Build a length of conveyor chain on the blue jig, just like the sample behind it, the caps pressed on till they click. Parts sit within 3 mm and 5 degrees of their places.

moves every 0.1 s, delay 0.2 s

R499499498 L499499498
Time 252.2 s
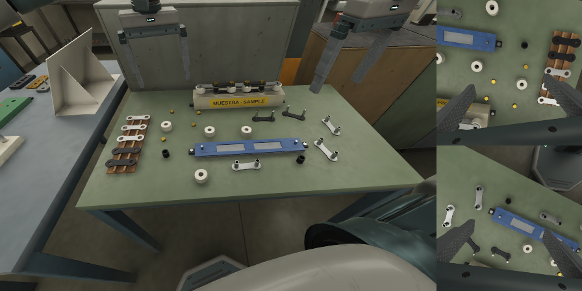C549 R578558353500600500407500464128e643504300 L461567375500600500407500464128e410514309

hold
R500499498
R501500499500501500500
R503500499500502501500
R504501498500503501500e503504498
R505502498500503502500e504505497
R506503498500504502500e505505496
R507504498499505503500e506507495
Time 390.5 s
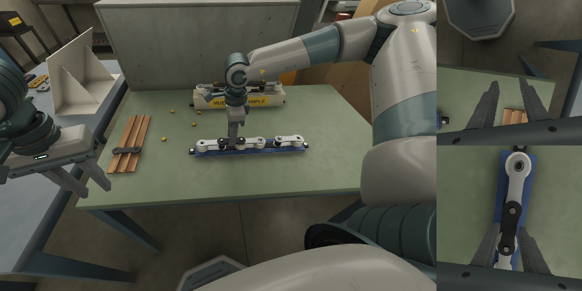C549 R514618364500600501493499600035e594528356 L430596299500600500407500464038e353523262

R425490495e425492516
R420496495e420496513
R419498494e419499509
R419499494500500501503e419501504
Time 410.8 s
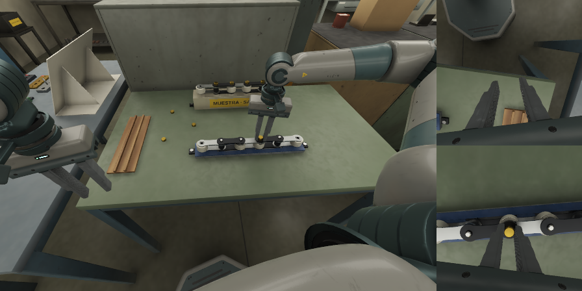C549 R543620366500600500401500515019e623539342 L430596299500600500407500464038e353523262

hold
R500499498
hold
hold
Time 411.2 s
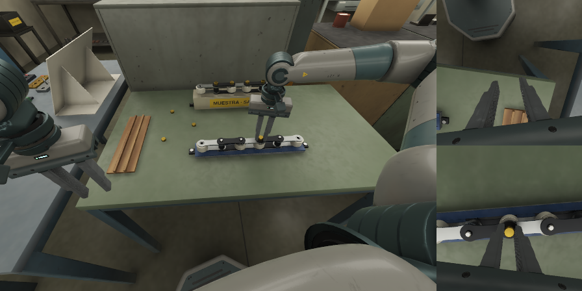C549 R543620366500600500401500515019e624539341 L430596299500600500407500464038e353523262

hold
R500499499
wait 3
R500499499500500500511
hold
hold
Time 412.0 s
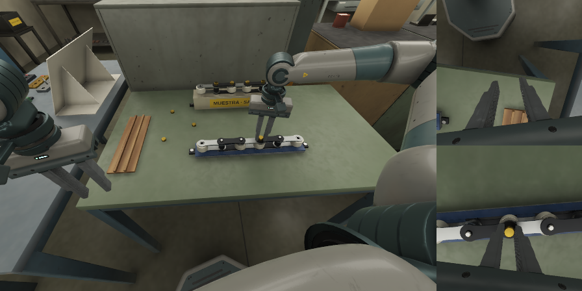C549 R544620366500600500401500515020e624539341 L430596299500600500407500464038e353523262

hold
hold
R499492499 L501501504
R498482501 L503503511
R495472514500497500500 L505506525
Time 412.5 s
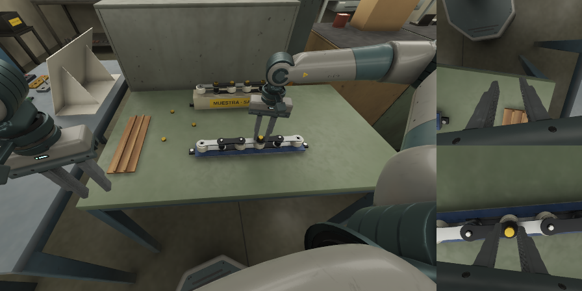C549 R544620366500600500401500515030e624539341 L430596300500600500407500464038e354523262

R491467531500494500500 L508510539
R487464549500490500500 L510514553e520509537
R483463563500486500508 L512517565e526510543
R482463567501485500500 L514518571
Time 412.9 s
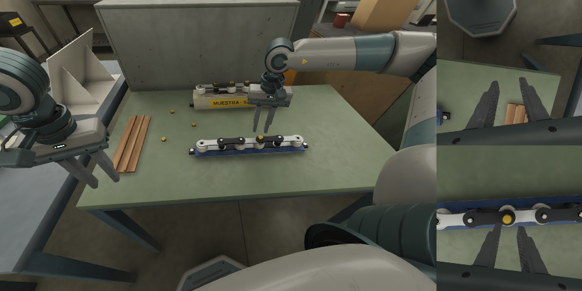C549 R540609377500600500400500508030e620535344 L432600314500600499407500464038e357526271

R482466566501485500500e456483523 L514519574
R485471555501488500500 L515519574
R488477543501492499500 L514520575
R492485526 L514520575
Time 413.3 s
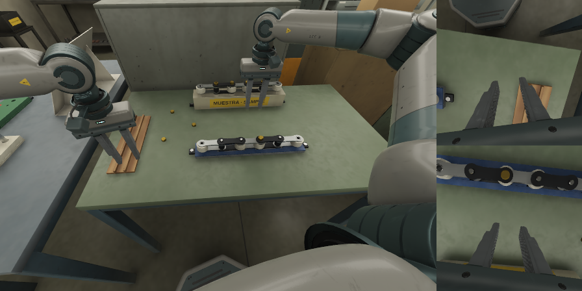C549 R535599396500600499400500493038e607530350 L436605335500600499407500464038e368530285

R496492513502498500500 L515520575e544518542
L514519571
L513517566
R500498499 L510513554
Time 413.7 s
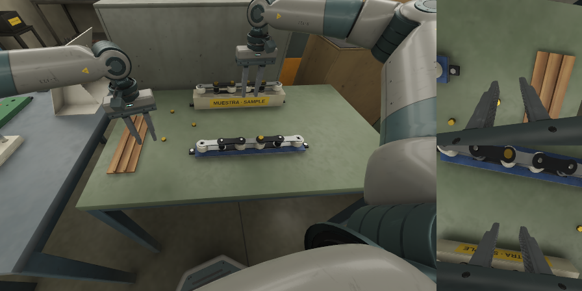C549 R534596403500600500401500489038e603528352 L442613362500600498407500464038e382536300

L507510541
L504506526
hold
hold
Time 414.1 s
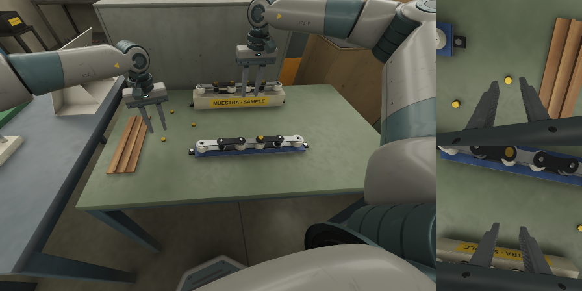C549 R534596403500600501401500489038e603528352 L444616376500600499407500464038e393540307

hold
hold
hold
hold
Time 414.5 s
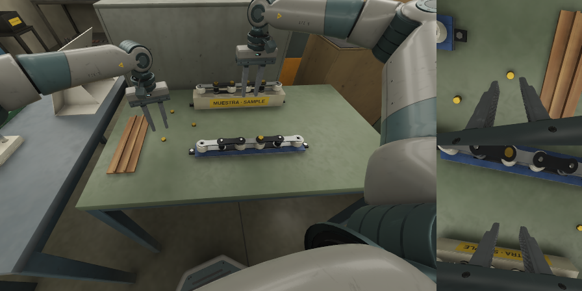C549 R534596403500600501401500489038e603528352 L444617376500600500407500464038e394540308

L499499499
L498498499
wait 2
L499499498
hold
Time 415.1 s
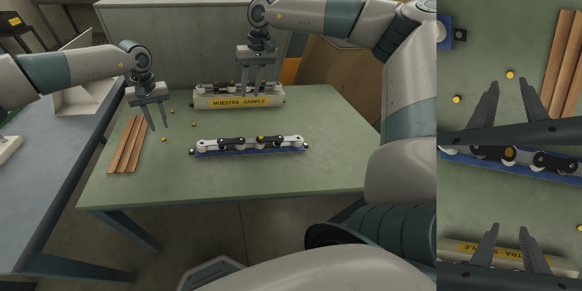C549 R534596403500600501401500489038e603528352 L444616376500600500407500464038e393540308

hold
L499509498
L499520498
L498534498
L498541498
L499539498
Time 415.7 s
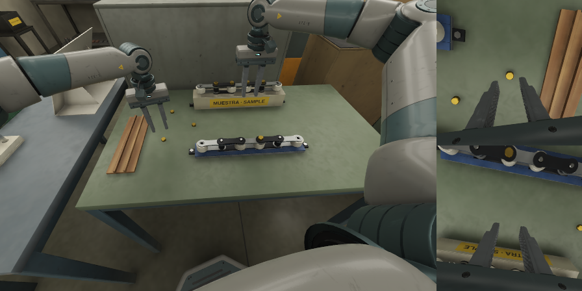C549 R534596403500600501401500489038e603528352 L444622376500600500407500464038e393544308

L499530498
L500517498
L500507499500500500470
hold
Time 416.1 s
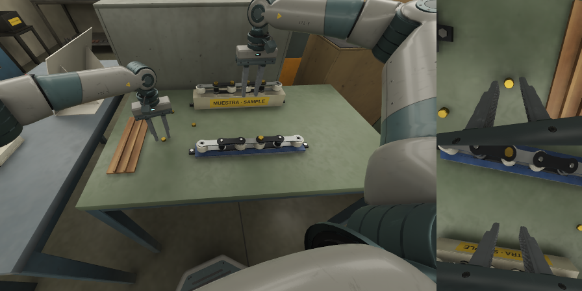C549 R534596403500600501401500489038e603528352 L443633376500600500407500464038e393550308

hold
hold
L499498499
L499492499
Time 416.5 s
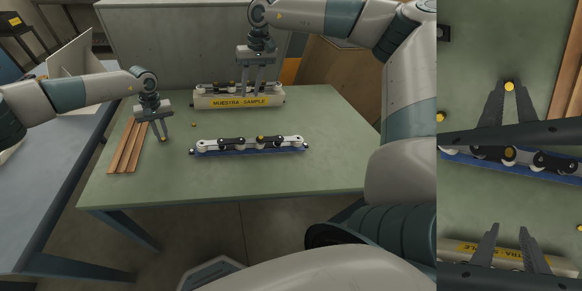C549 R534596403500600501401500489038e603528352 L443634376500600499407500464019e394551309

L501483498
L508470496
L519460494
L537460490e518476507
L555467486500500500500e529478512
